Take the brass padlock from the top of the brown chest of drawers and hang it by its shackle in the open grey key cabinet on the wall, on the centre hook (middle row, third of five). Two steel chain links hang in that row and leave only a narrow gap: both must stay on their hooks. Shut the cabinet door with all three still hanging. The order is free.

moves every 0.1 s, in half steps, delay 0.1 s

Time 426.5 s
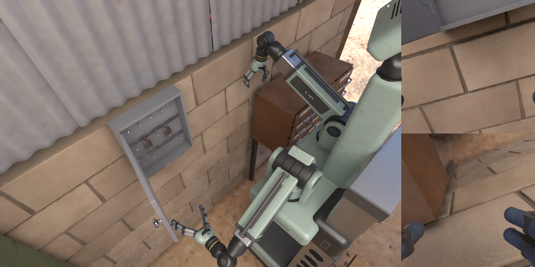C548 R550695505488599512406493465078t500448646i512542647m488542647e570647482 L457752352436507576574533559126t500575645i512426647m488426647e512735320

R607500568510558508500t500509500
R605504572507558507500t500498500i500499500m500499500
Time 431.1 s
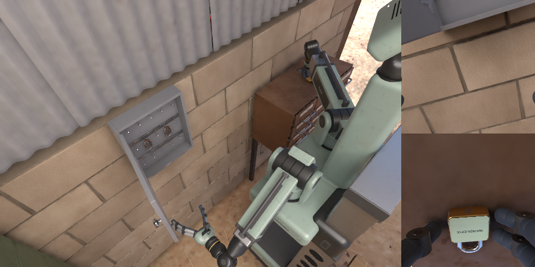C548 R640735551523596513466495594051t500465646i512534647m488532647e627680519 L457752352436507576574533559126t500575645i512426647m488426647e512735320

Rt500505500i500495500m500495500
Rt500505500i500495500m500495500
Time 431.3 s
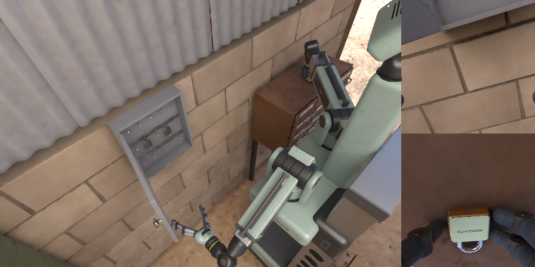C548 R640735551523596513466495594047t500467645i512532647m488530647e627680519 L457752352436507576574533559126t500575645i512426647m488426647e512735320

Rt500505500i500495500m500495500
Rt500505500i500495500m500495500
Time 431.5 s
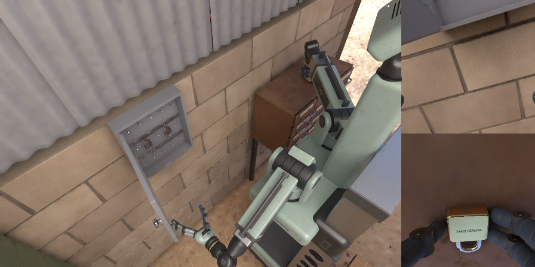C548 R641735551523596513466495594043t500469646i512530647m488527647e627680519 L457752352436507576574533559126t500575645i512426647m488426647e512735320

Rt500505500i500495500m500494500
Rt500499500i500495500m500499500
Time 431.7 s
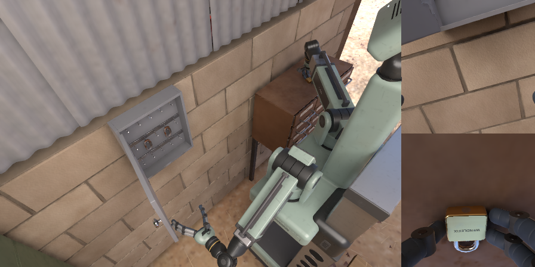C548 R641735551523596513466495594040t500470646i512528647m488525647e627680519 L457752352436507576574533559126t500575645i512426647m488426647e512735320

R499502503i500495500
R499496503i500495500
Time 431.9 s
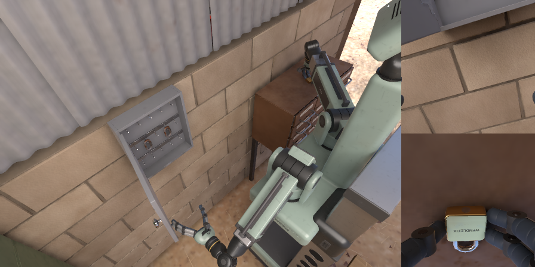C548 R641735551523596513466495594039t500470646i512526647m488524647e627680519 L457752352436507576574533559126t500575645i512426647m488426647e512735320

R497484502501498502500i500495500
R484458500503494505500t500501500i500499500m500498500
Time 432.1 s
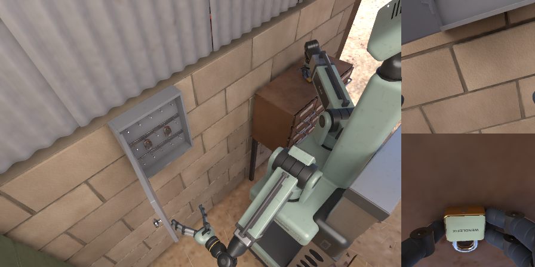C548 R640735552523596513466495594039t500469646i512524647m488524647e627680519 L457752352436507576574533559126t500575645i512426647m488426647e512735320

R467432496507490507500t500512497i500494498m500491497
R444416489510482513500t500522493i500486495m500483494
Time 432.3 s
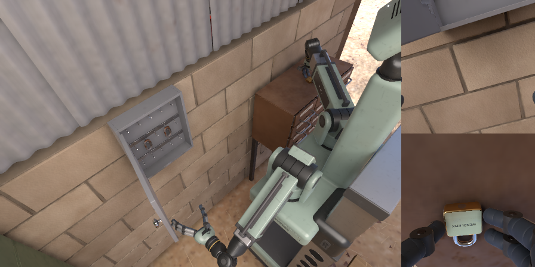C548 R639731552521597515464493593037t500469646i512523647m488523647e627677518 L457752352436507576574533559126t500575645i512426647m488426647e512735320

R426410482514474515500t500527490i500480493m500479493
R410414475516470518500t500498503i500500502m500501503
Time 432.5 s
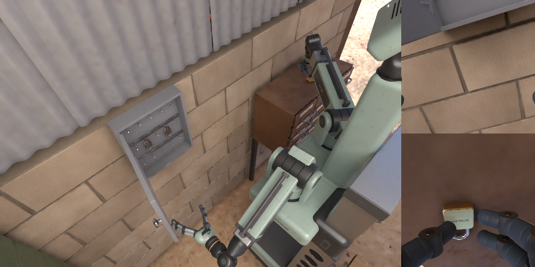C548 R634723551516597519460488591013t500484641i512514644m488513643e625672516 L457752352436507576574533559126t500575645i512426647m488426647e512735320

R403420472516468518500t500494506i500503504m500504505
R428444478510476513500t500493506i500503504m500503504
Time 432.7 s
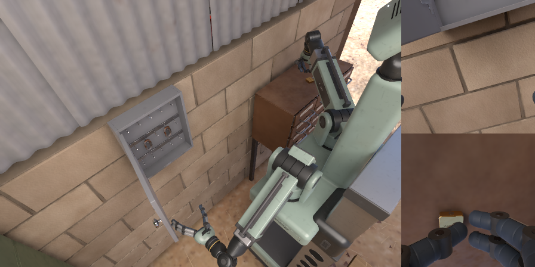C548 R625715548509596526452481586007t500487642i512511644m488510644e623666511 L457752352436507576574533559126t500575645i512426647m488426647e512735320

R460472489t500501502i500498501m500497501
Rt500504500i500496500m500495500
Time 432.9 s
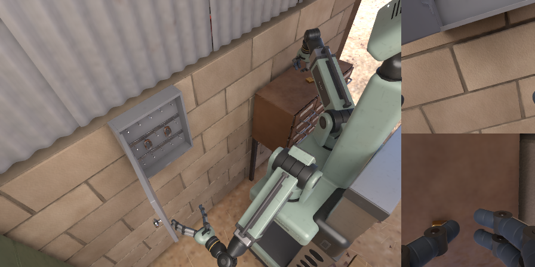C548 R619710546503596529447477581013t500483645i512513646m488512647e620662506 L457752352436507576574533559126t500575645i512426647m488426647e512735320

Rt500505500i500495500m500495500
Rt500505500i500495500m500495500
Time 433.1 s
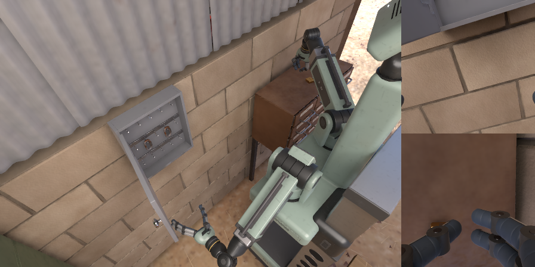C548 R618710546503596529446477581008t500485645i512511646m488509647e619661505 L457752352436507576574533559126t500575645i512426647m488426647e512735320

Rt500505500i500495500m500495500
R503500501t500494500i500509500m500510500
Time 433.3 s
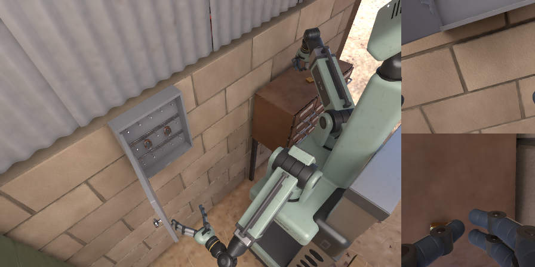C548 R618710546503596529446477581002t500489646i512508647m488506647e619661506 L457752352436507576574533559126t500575645i512426647m488426647e512735320

R511502503503502501500t500480500i500521500m500523500
R525508503504506502500t500474500i500530500m500530500
